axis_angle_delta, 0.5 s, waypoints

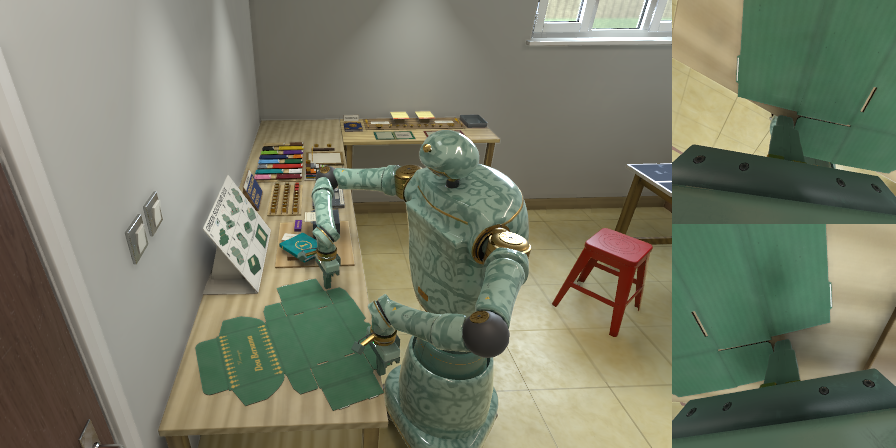R 412 -209 14, -1 -1 -100, 1 -100 1, 0. L 415 203 14, 0 1 -100, -2 -100 -1, 0. Base. Camera 862 958 990, -33 -80 -50, -92 38 0

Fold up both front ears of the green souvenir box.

right position: 0.0 0.0 -0.5; rotation: 0.52 -0.82 -0.26 0.2
left position: 0.0 0.0 -0.5; rotation: -0.31 -0.95 -0.05 0.4; gripper: 0.0
base: 0.0 0.0 0.0
